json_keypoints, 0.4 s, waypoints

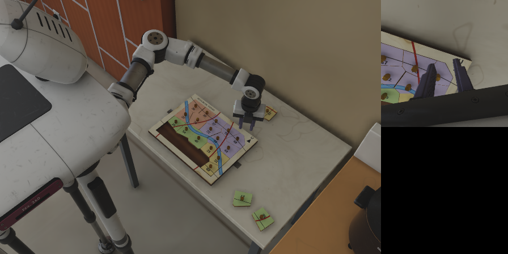R 729 -180 63, -1 0 -100, 54 -84 -1, 30. Base. Camera -13 -636 1223, 41 42 -81, 71 -71 -1
{"arm": {"points": [729.4, -179.9, 182.6, 714.9, -158.4, 62.7, 742.2, -200.7, 62.4]}, "base": [0.0, 0.0, 0.000]}

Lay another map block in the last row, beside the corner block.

{"arm": {"points": [868.5, -171.9, 174.4, 854.9, -150.2, 54.4, 882.4, -192.9, 54.4]}}
